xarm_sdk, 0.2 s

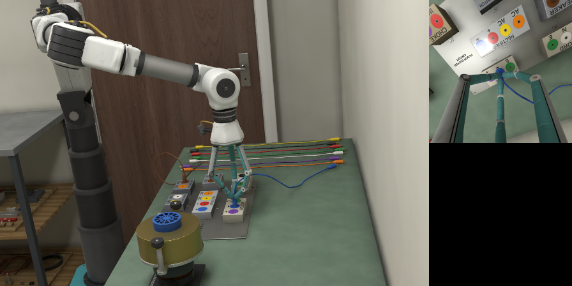R 506 -564 60, 0 0 -100, 93 37 0, 4, tips 0 -6 198, 8 7 198, -7 5 198. Base. Camera 516 -1955 664, -3 95 -31, 99 0 -11
arm.set_servo_cartesian([506.1, -563.7, 59.9, 179.8, 0.2, 111.9])
arm.set_gripper_position(19)
arm.move_thumb(0.0, -5.7, 198.0)
arm.move_index(8.4, 6.7, 198.3)
arm.move_middle(-7.3, 4.7, 197.9)
base.move(0.0, 0.0, 0.0)

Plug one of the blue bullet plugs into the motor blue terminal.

arm.set_servo_cartesian([500.4, -566.8, 46.8, 180.4, -0.1, 111.9])
arm.set_gripper_position(22)
arm.move_thumb(0.0, 5.9, 194.0)
arm.move_index(-8.8, -4.9, 191.0)
arm.move_middle(8.7, -4.7, 191.3)
base.move(-0.1, 0.1, 0.0)
